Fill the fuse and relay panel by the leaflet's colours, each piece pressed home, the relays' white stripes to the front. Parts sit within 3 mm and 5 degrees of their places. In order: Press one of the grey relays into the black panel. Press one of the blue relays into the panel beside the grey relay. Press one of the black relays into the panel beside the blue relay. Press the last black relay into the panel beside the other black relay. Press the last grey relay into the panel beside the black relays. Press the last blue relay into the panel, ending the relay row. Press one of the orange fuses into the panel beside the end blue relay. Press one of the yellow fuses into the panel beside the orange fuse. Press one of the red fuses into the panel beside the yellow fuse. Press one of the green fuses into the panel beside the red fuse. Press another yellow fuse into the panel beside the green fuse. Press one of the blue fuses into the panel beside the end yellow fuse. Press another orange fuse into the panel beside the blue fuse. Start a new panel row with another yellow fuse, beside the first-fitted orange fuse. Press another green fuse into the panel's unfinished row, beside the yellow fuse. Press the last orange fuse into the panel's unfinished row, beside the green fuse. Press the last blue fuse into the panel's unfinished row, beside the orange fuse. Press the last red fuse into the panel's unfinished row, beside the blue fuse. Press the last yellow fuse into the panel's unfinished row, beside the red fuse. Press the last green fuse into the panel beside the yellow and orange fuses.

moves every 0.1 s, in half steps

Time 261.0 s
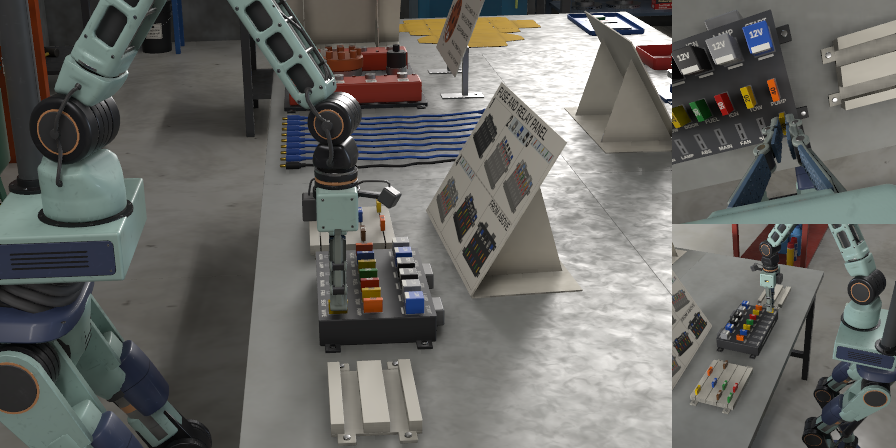C521 R499673621500600500502500400008e445535637

hold
hold
hold
R497500501
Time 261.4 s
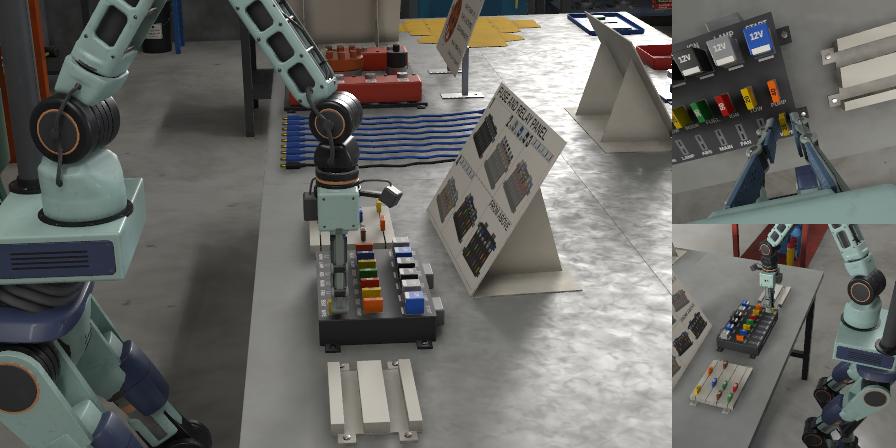C521 R499673621500600500502500400023e446535637

hold
R500488500500494500500
R500468500500482500500
R500458516500472500500
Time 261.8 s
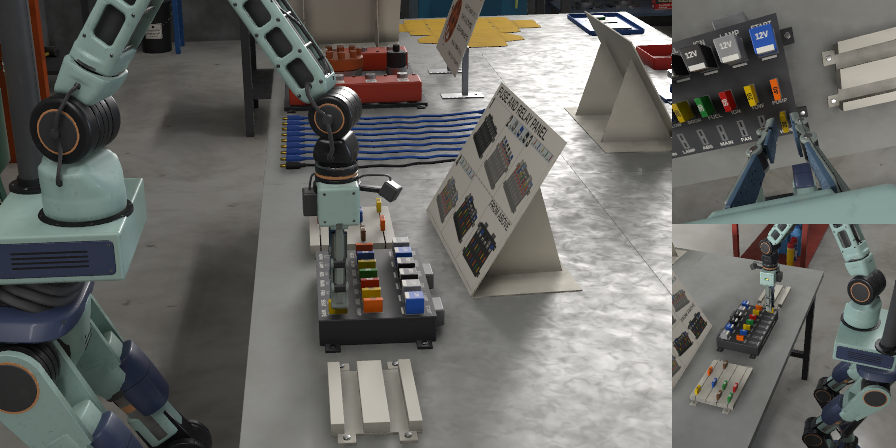C521 R499670622500600500508500400023e443533637

R501460548500466500500
R501472581500464500500
R501488598500466500500
R501500606502466501500
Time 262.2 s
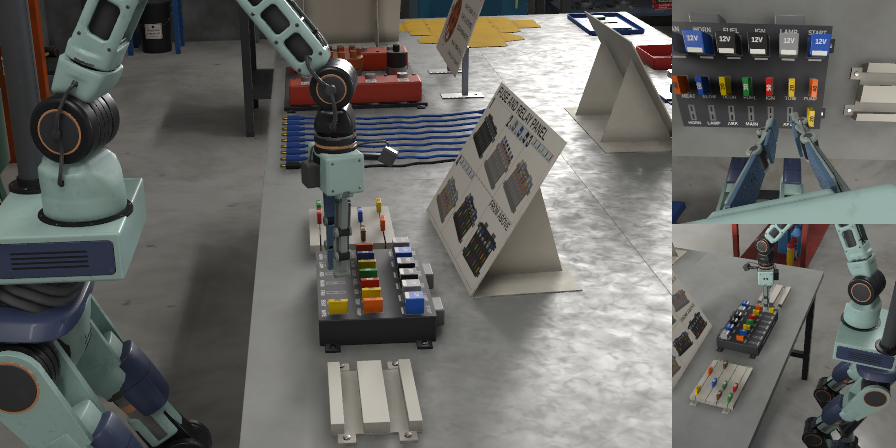C521 R499663637501600500534500406023e438530643

R503504607502464501500
R501504606500464500500
R500502607500464500500
R501502606500466500500
